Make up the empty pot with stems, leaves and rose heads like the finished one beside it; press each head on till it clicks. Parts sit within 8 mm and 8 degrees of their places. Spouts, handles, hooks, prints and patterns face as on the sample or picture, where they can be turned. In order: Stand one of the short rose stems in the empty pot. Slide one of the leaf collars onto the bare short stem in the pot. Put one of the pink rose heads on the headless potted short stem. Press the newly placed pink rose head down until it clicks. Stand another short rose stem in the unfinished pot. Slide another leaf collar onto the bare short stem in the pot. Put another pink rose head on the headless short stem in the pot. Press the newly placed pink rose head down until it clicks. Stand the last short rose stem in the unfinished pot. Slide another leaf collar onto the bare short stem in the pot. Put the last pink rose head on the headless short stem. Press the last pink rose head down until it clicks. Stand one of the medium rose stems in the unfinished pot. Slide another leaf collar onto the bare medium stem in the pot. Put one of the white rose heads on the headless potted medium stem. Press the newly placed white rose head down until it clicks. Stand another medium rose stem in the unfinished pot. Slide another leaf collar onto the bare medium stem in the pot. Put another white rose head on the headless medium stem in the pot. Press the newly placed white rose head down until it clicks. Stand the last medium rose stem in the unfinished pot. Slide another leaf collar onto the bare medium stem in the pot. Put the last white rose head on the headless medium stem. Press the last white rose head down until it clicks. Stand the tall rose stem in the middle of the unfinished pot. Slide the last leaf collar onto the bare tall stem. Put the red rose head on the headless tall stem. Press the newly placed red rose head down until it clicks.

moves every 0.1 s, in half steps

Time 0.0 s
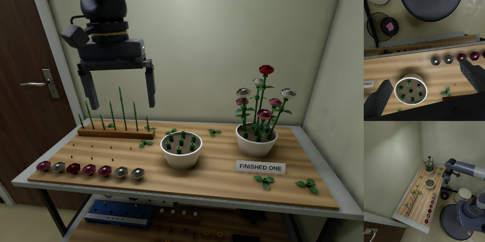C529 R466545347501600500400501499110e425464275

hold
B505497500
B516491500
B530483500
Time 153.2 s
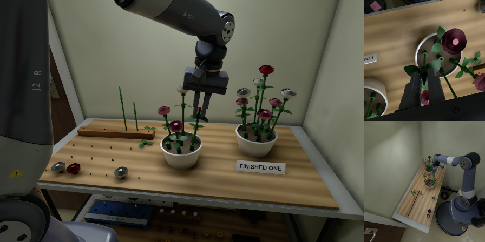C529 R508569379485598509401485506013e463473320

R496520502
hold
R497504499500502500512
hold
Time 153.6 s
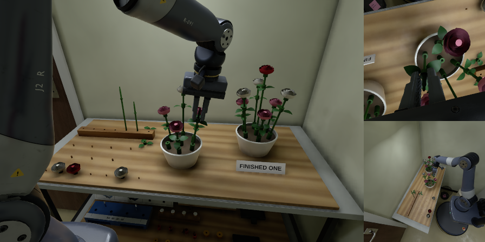C529 R508572380486598510401485506013e463474320

R500502500
hold
hold
hold
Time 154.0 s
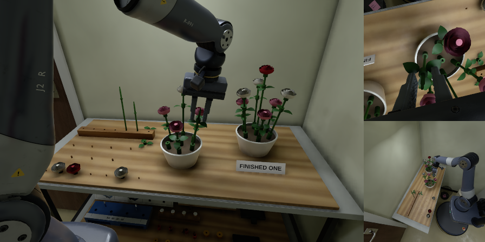C529 R508572380485598509401485507025e463474320

R501480497
R504456494
R507434490
R504424489
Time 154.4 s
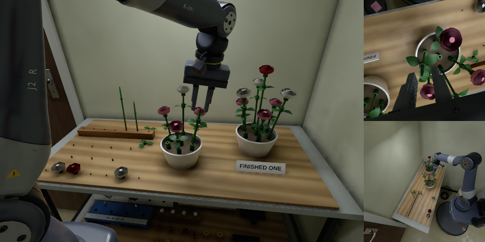C529 R509562379486598510401485507025e461472318

R485438487500504500500
R460464485497510499529
R432498485495520498500
R413524486493528499500
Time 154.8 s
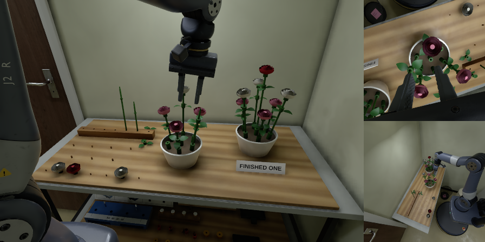C529 R498557376488599509403486518038e454469312

R405542488493532499500
R405550488492532497500
R407554489492532497500
R412556489492532497500
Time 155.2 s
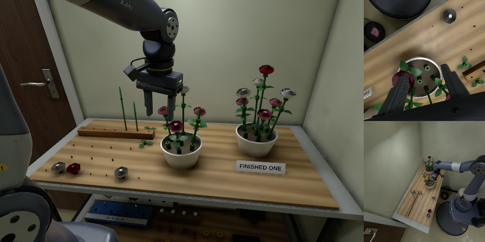C529 R478567374492600506409490541054e445466308

R414560490494532496500
R414564490495532498500
R417566491495534498500
R422570491494534496500
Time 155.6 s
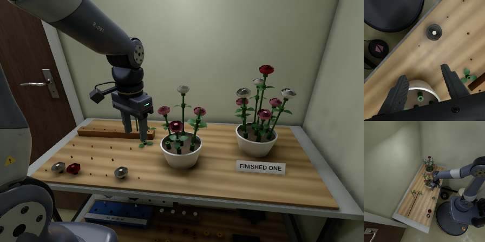C529 R460582372496600503422495562054e441466309

R428578491496534495500
R438580493496532495500
R452580495497526497500
R468576497499518498500
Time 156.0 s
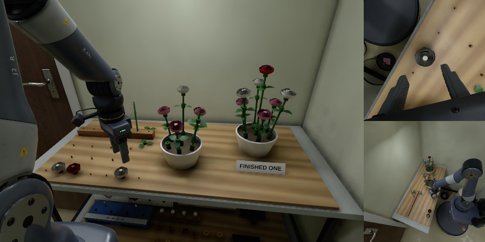C529 R448597371500600500435500576054e440469321

R484558498500510500500
R496536500
R500516500
hold
